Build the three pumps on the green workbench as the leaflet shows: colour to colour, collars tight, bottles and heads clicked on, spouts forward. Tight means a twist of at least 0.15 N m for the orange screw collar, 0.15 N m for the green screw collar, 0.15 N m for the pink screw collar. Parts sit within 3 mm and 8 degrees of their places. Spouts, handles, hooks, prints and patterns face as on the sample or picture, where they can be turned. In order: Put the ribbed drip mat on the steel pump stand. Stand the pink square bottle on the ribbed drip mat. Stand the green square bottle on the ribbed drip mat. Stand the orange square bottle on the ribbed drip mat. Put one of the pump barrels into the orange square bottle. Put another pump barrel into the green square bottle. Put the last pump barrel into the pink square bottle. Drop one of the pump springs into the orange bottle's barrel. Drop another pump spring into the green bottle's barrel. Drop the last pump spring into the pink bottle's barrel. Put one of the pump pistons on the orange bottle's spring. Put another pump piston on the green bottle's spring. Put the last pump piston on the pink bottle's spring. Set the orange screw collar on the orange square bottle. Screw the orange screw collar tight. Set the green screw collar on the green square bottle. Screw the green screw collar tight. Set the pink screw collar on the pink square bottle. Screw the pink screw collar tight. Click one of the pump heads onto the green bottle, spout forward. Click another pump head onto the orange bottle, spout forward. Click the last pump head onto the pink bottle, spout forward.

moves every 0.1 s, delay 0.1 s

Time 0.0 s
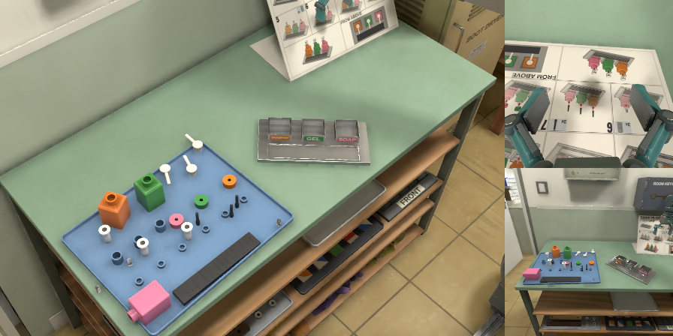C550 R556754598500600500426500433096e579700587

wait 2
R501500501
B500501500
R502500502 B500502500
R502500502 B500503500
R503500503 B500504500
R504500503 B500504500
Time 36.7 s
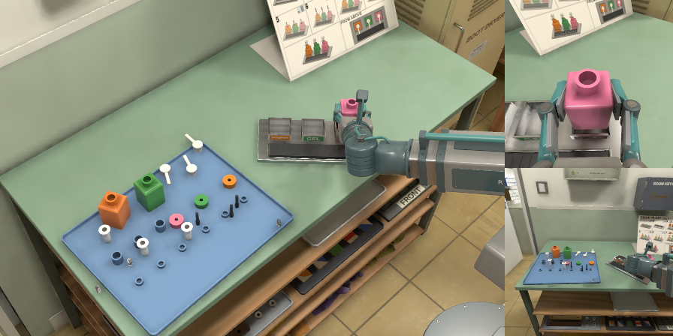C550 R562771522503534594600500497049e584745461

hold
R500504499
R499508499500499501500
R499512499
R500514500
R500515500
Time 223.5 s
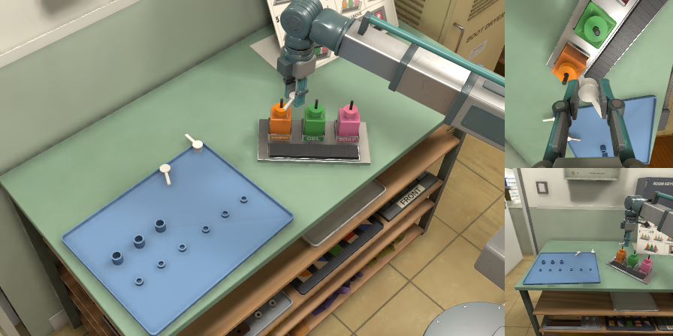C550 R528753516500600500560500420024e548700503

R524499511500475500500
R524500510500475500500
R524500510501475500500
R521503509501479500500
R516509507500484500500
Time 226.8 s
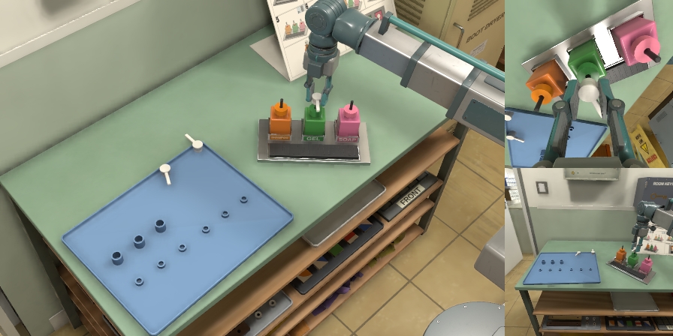C550 R541760522500600493590497457024e561706511

R500503498502500500500
R500502499503500500512
hold
hold
hold
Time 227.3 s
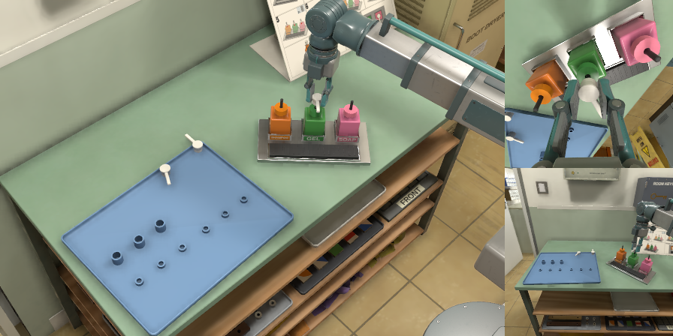C550 R541760522500600496590498457026e561706510

R500501500
hold
R500498500
R500489500
R498478499500499500500
R490471497500496500500
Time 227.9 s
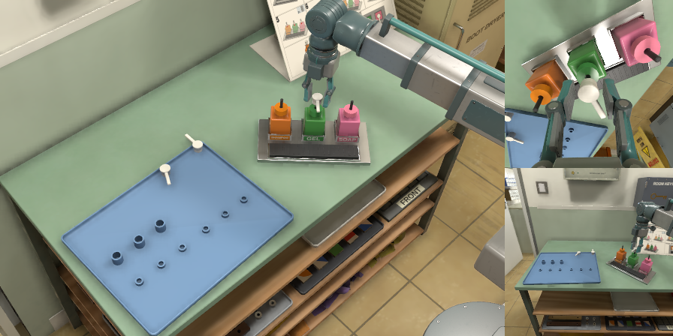C550 R541760522500600496590498457036e561705510

R479472493500492500500
R463486487500487500500
R450502482501482500500
R442515479501479500500
R439520478501478501500
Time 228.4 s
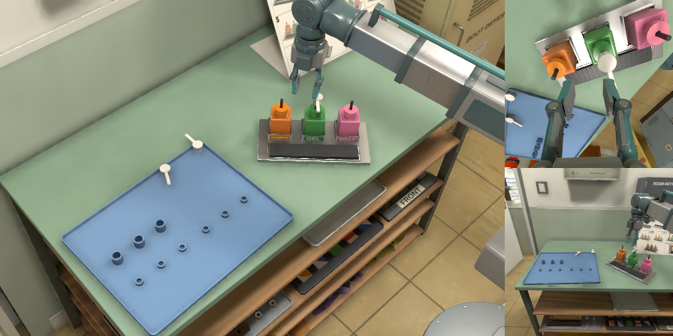C550 R531751518501600496595498469036e551698507

R438521478500478501500
R439521478500478501500
R438521478500478501500
R438521478501478501497
R439521478501478501500
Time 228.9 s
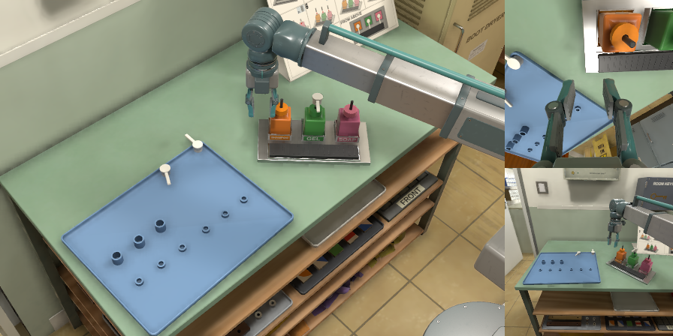C550 R502761508501600497600499504036e522707498

R439521479501478501500
R439521479500477501500
R438521478500477501500
R438521478500478501500
R438521477501478501500
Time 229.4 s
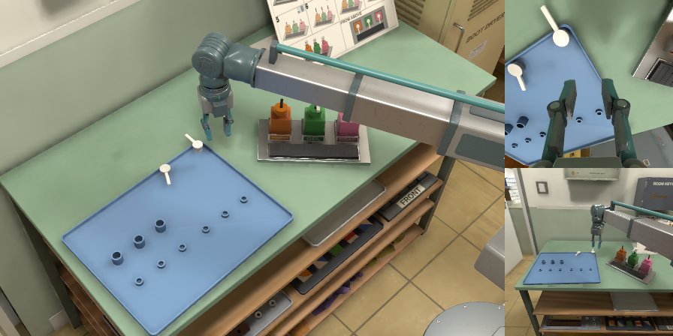C550 R479769500501600499594499533033e502713492

R439521478501478501500
R441521479501479502500
R453520483500483501500
R467520488500488501500
R482514494
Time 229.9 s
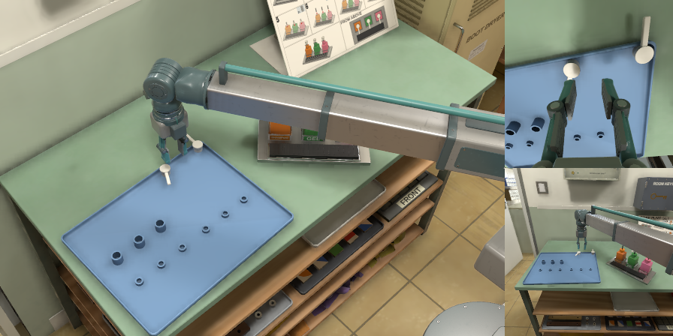C550 R454778491500600500580500560033e478721484

R492507497500497501500
R498502499
hold
hold
hold
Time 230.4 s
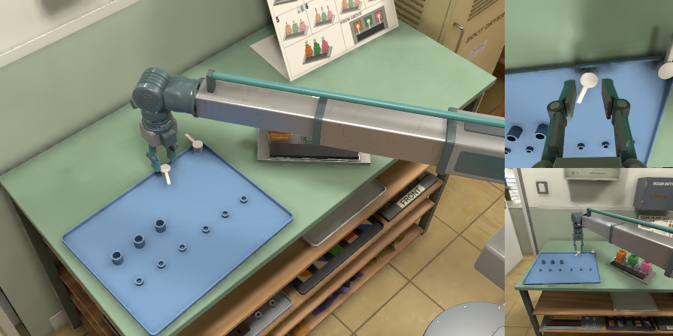C550 R450781489500600500576500565033e474724483

R500507500
R500515500
R500520500
R500521500
R501515500
R500510500
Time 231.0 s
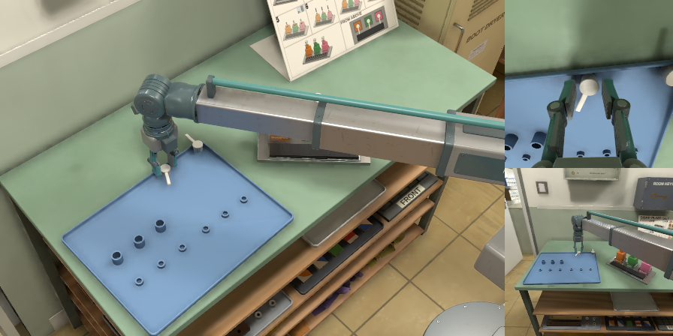C550 R450787489500600500576500565033e474729483

hold
hold
hold
R500500500500500500486
hold
hold
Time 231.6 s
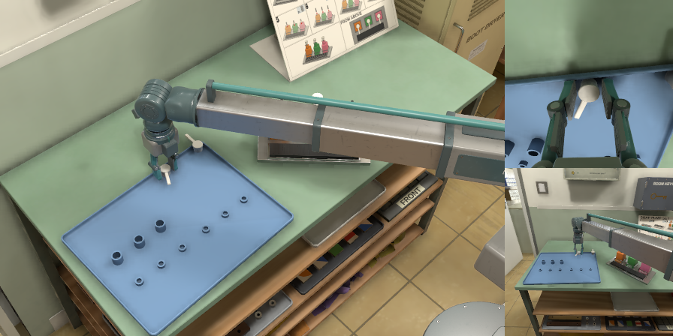C550 R450789489499600500576500565033e474731483

hold
hold
hold
R500494500500500500492
R501482500
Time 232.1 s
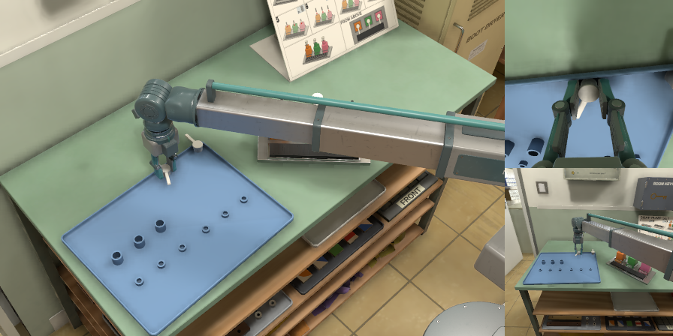C550 R450789489500600500576500565024e474731483

R508470504500501500500
R521461510500503500500
R536461517500505500500
R548467522500506500500
R555473526500507499500
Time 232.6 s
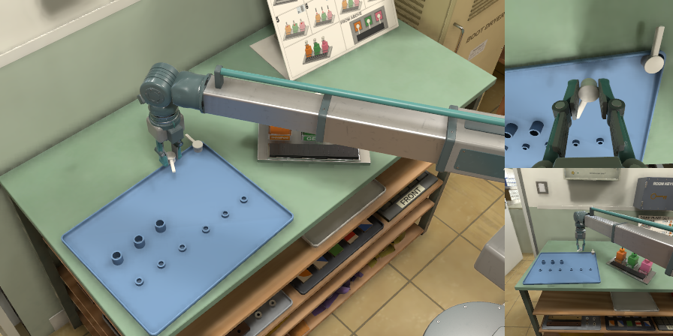C550 R457776493499600500578501562024e484718487

R559478528500508499500
R559479528500508500500
R560479528500508500500
R560479528500507500500
R559479528500507499500
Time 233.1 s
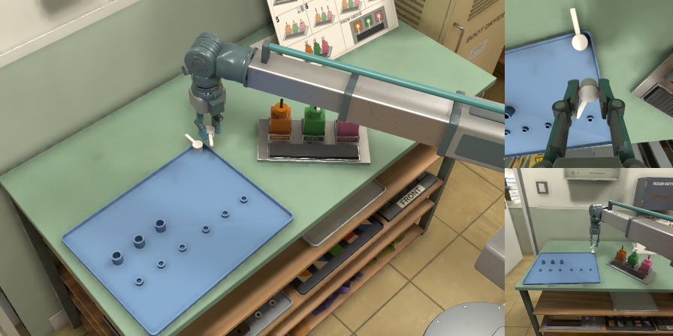C550 R482767504499600500585501553024e508710496

R560479529500508499500
R559479528500508499500
R559479528500508500500
R559479528500508500500
R552485524500507500500
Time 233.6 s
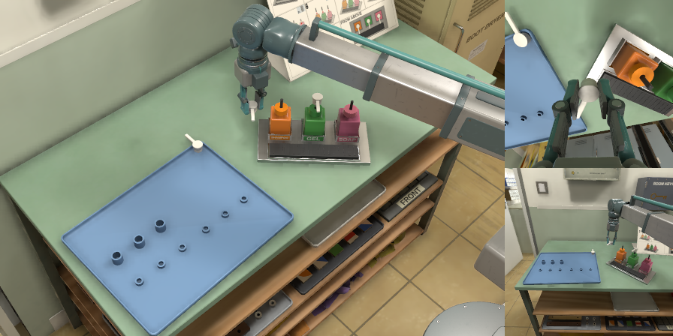C550 R507758516499600500590501543024e532703506

R539495518
R523502511500503499500
R511504506
hold
hold
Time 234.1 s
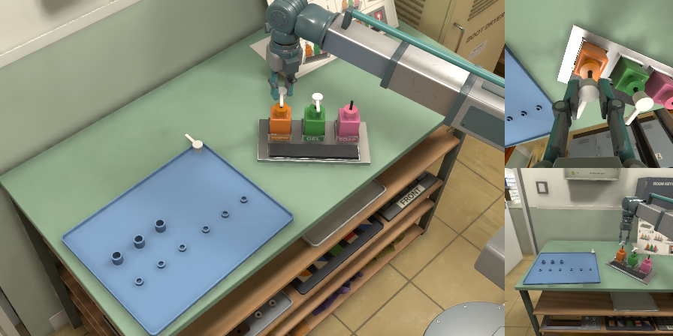C550 R520756523500600500593501538024e541702510

hold
R500503499501499501500
R500505499
R500506499
R500506499500500501490
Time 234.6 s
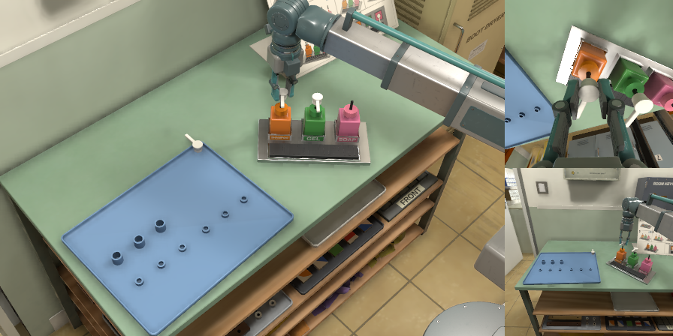C550 R520757522499600500592501538024e542703510

R499507500
R500508500
R500510500
R500513500
R499515500
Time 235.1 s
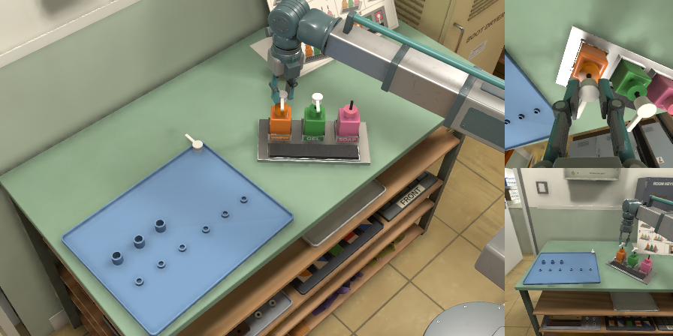C550 R520759522498600500592502538024e542705509

R499516500
R499516500
R499513500
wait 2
R499509500
R499506500
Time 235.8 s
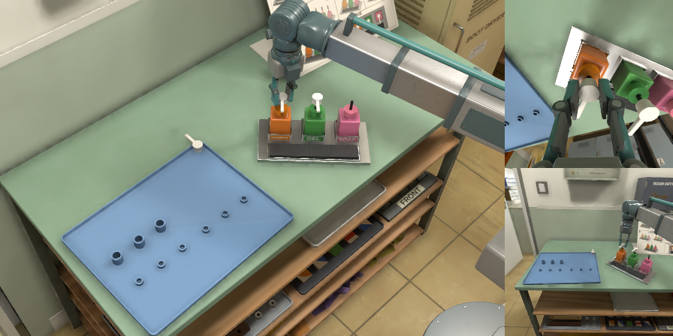C550 R520760522498600501592502538024e542706509

R499502500497500500500
R500499501495500500500
R500499501493500500500
R500499501494500500500
R500501500497500500500
